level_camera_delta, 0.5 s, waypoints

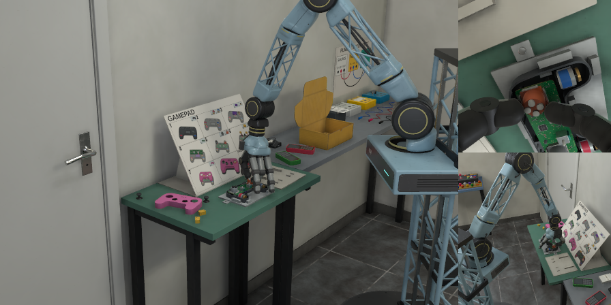R 85 840 2048, -10 99 -6, 47 0 -88, 20, tips 0 -23 158, 30 102 173, 0 20 161, -30 101 173. Camera 1683, 0 34 94, 100 -1 0

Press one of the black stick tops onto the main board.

R486474490500501500504t500498500i500522484m500501500r500523485
